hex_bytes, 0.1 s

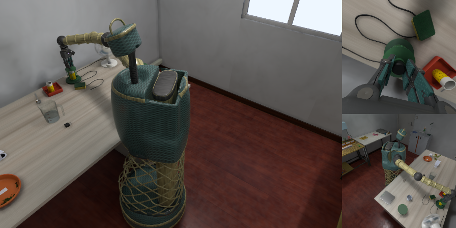R -919 1186 2054, 0 100 0, -46 0 -89, 30. Base. Camera 1350, 0 65 76, 100 0 0

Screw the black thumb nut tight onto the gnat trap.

7FE804807804801A65D17800800800
